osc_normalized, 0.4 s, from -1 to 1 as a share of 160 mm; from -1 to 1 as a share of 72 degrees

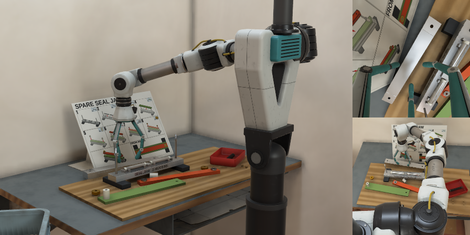R 684 -101 69, -1 0 -100, -97 26 1, 75, tips 0 -44 199, 38 22 199, -38 22 200. Base. Camera -739 1330 674, 62 -76 -22, -77 -63 0

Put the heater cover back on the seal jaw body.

[-0.001, -0.005, -0.034, 0.000, 0.000, 0.000, 0.13, 0.000, 0.000, 0.000, 0.000, 0.000, 0.000, 0.000, 0.000, 0.000, 0.000, 0.000, 0.000]
